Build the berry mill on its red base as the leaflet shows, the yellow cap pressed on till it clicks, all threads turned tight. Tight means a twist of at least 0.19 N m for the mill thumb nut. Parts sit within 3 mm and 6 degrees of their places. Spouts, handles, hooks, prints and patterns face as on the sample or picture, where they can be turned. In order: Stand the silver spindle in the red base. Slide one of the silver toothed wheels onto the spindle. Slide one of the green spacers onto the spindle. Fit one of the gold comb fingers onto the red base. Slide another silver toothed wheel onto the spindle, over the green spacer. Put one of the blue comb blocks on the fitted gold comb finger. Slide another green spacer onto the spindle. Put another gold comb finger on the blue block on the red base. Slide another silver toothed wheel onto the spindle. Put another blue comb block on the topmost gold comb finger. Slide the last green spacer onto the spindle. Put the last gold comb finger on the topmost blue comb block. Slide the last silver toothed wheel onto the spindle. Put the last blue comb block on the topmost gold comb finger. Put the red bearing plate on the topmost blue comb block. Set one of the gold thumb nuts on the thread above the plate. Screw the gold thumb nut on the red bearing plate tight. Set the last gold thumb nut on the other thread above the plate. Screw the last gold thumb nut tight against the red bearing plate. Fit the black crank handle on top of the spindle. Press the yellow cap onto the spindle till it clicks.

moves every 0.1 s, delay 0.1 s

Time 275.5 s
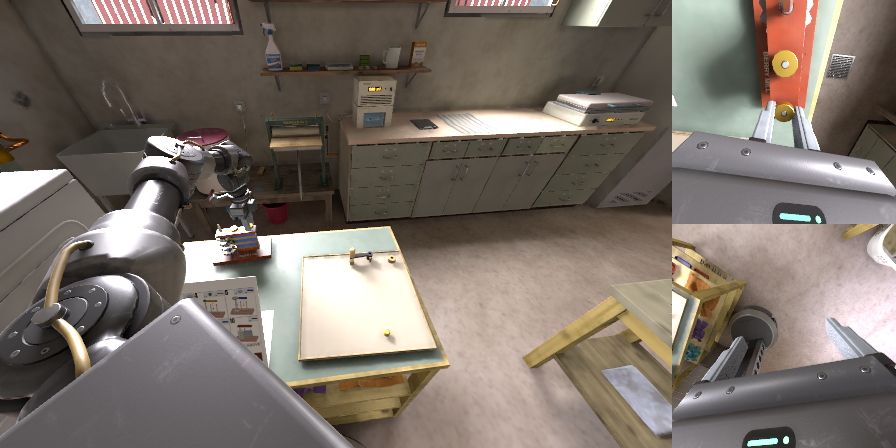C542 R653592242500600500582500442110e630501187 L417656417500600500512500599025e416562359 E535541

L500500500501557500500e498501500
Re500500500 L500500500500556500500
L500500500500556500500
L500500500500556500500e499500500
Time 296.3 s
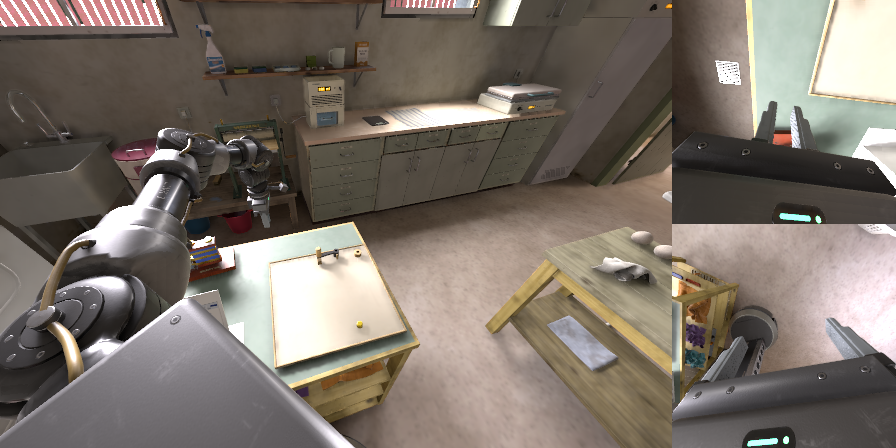C542 R653593242500600500582500442110e631501187 L435652417500600500514500401021e423559361 E535541

hold
hold
R500500499
hold
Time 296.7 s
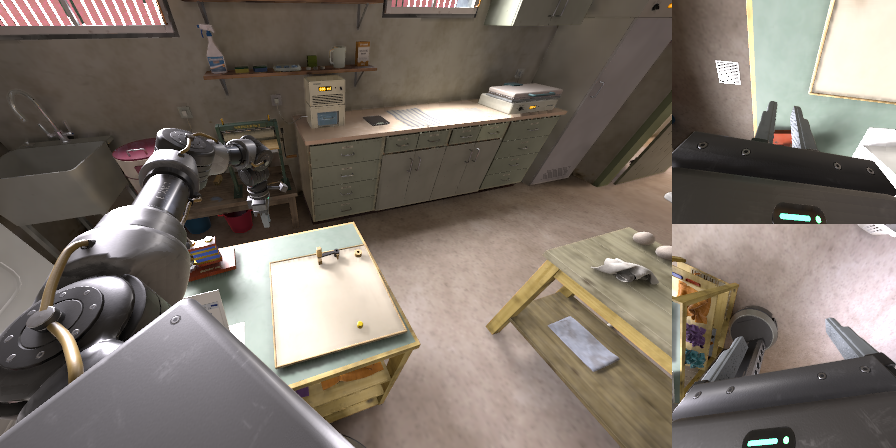C542 R653593243500600500582500442110e630501188 L435652417500600500514500401021e422559362 E535541

hold
hold
L507495498500499500500
L516491497
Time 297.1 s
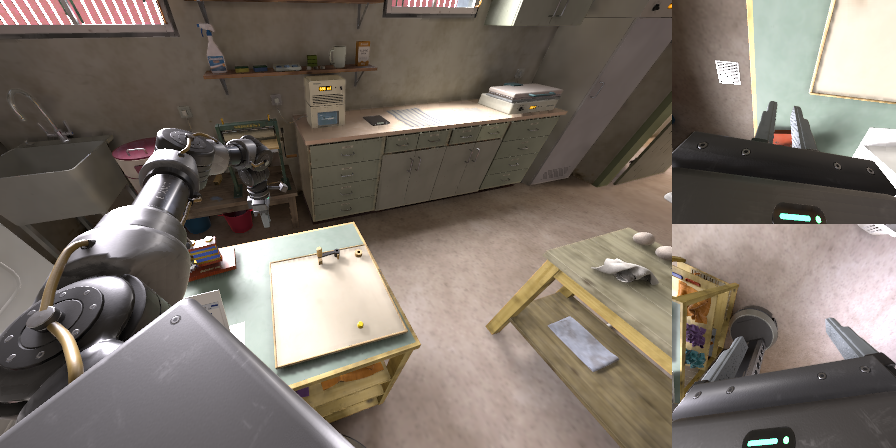C542 R653593242500600500582500442110e631501187 L435652417500600500514500401021e423559361 E535541

L530495495500497500500
L542502493500496500500
L548509492500495500500
L549513492500495500500
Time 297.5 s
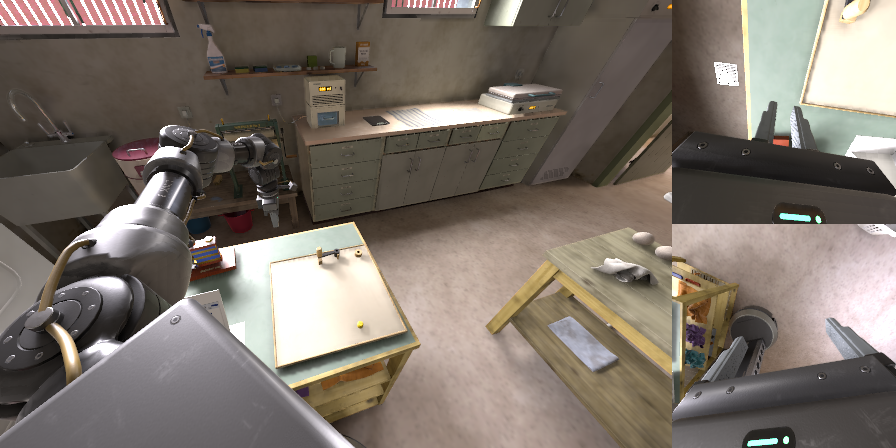C542 R653593243500600500582500442110e631501187 L447651415500600500518500402021e426558362 E535541

L549516491500495500500
L549516491500495500500
L548518491500494500500
L548520492500494500500
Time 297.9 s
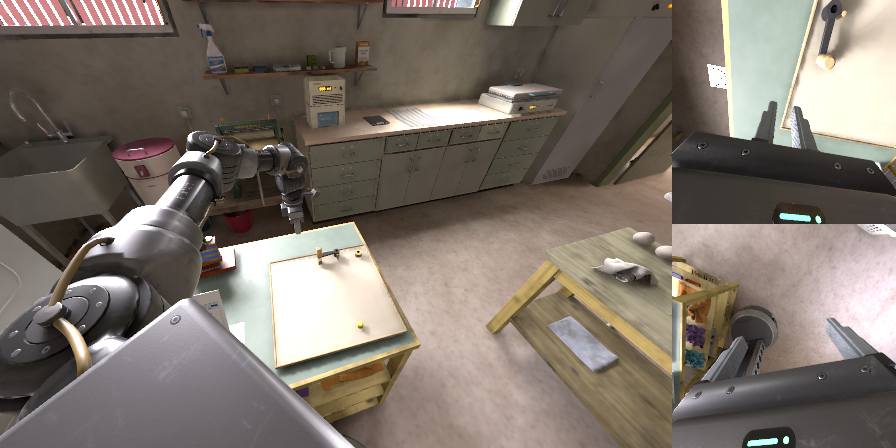C542 R653593242500600500582500442110e630501187 L467657411500600500525500403021e437562364 E535541

L546521493500495499500
L544522493500495500500
L536521493500496500500
L529519494500497500500
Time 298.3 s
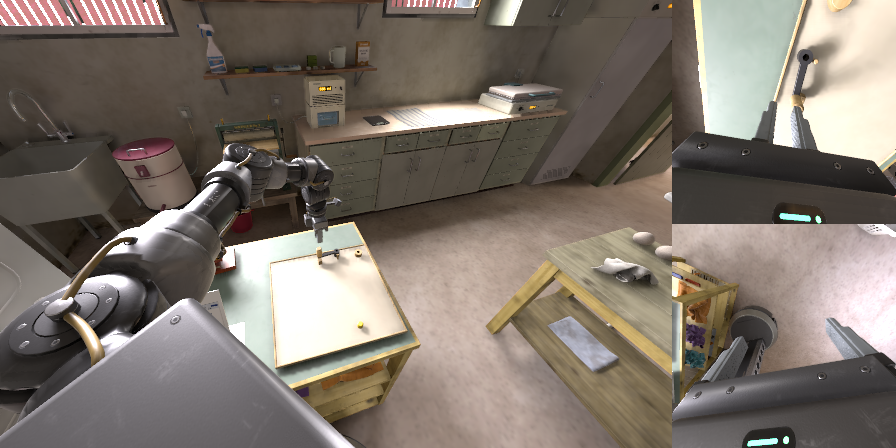C542 R653593242500600500582500442110e630501187 L486666408500600500533500406021e453569365 E535541

L519515497
L510512498501499500500
L504507499
hold
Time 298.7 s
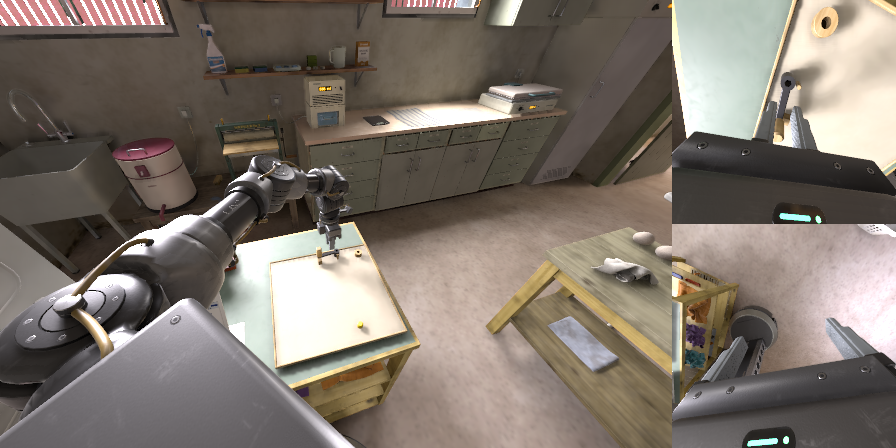C542 R653593242500600500582500442110e630501187 L495673406500600500536500407021e462575363 E535541

L500500501500500499500
hold
hold
L499507500
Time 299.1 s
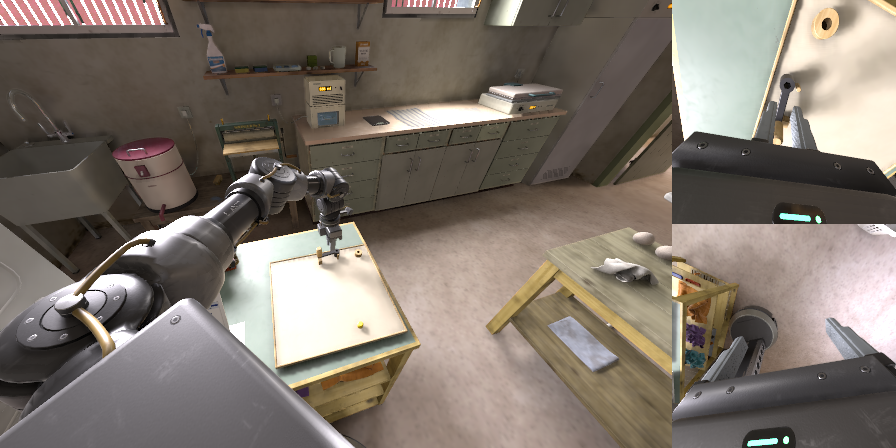C542 R653593242500600500582500442110e630501187 L496674406500600500537500407021e462576363 E535541

L499516500
L499521500
L500521500
L500517500
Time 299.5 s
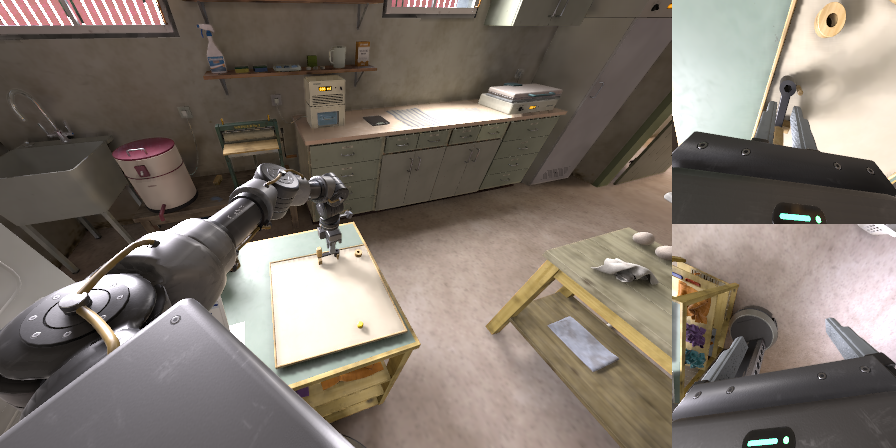C542 R653593242500600500582500442110e631501187 L496679406500600500536500407021e465580362 E535541

L500512500
L499506500
hold
L500500500
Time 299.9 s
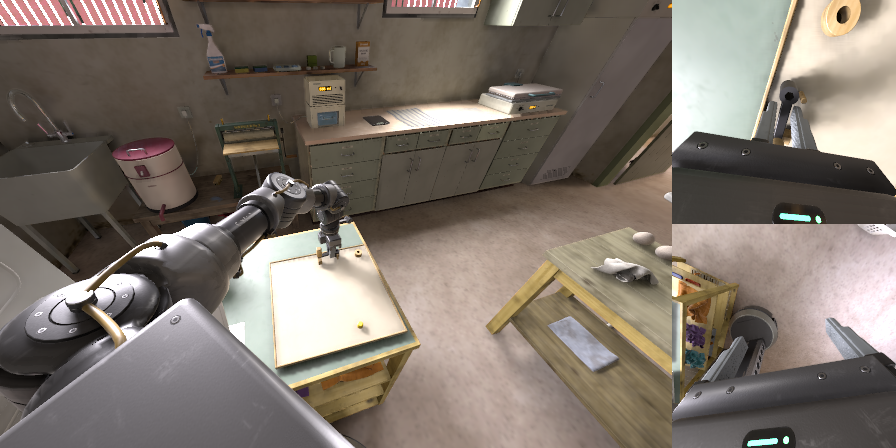C542 R653593242500600500582500442110e630501187 L495685407500600500536500407021e467584360 E535541

L500500500500501500479
hold
hold
hold
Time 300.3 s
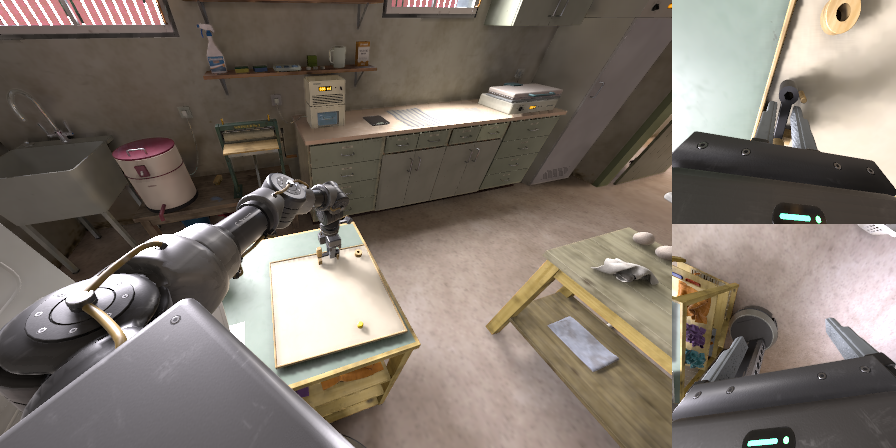C542 R653593242500600500582500442110e630501187 L495685406500600500536500407021e467584360 E535541

L500499500
hold
hold
hold
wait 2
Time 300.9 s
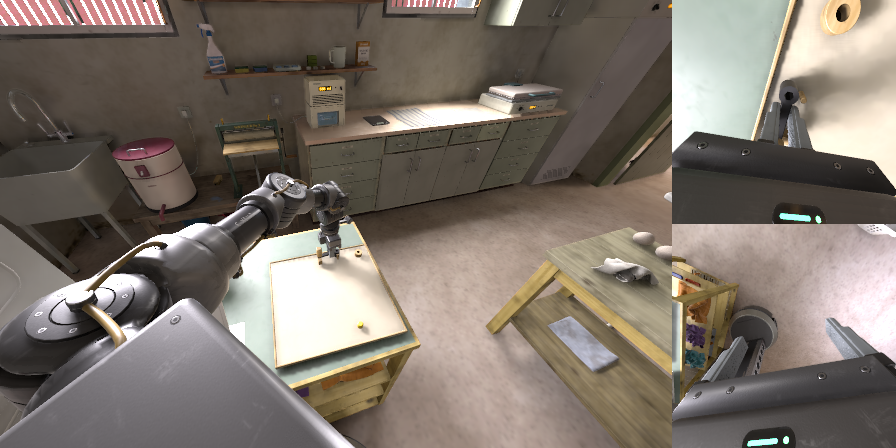C542 R653593242500600500582500442110e630501187 L495685406500600500536500407013e467584360 E535541

L500490500
L499480500
L495472500
L488470500
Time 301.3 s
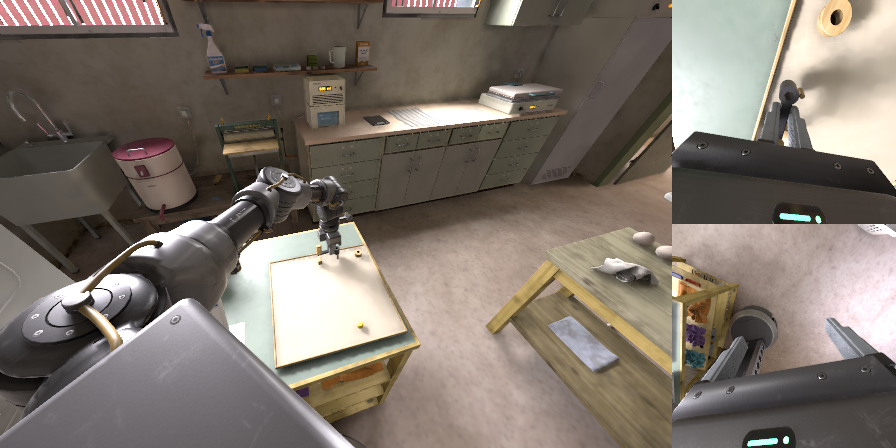C542 R653593242500600500582500442110e630501187 L495679406500600500536500407013e465581361 E535541

L474470500500501500500
L460470499
L453472499499502500500
L450473500499502500500
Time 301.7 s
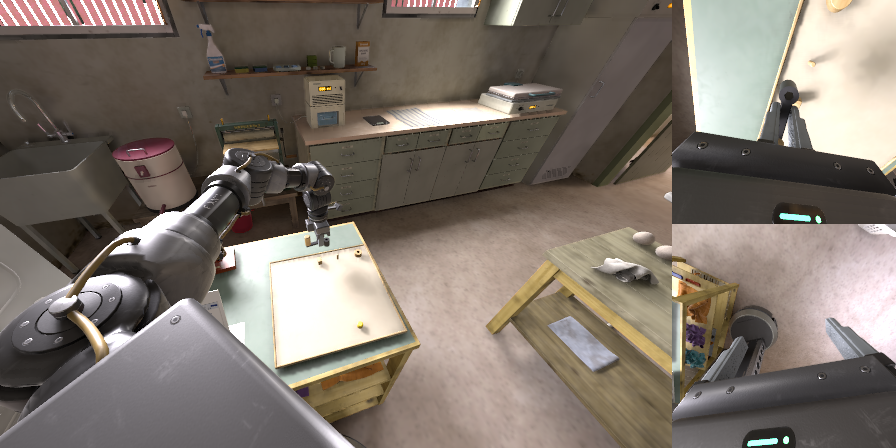C542 R653593242500600500582500442110e630501187 L483667406500600501535500406013e450571364 E535541

L451475500499503500500
L450476499
L450477499500502501500
L448478499500502501500
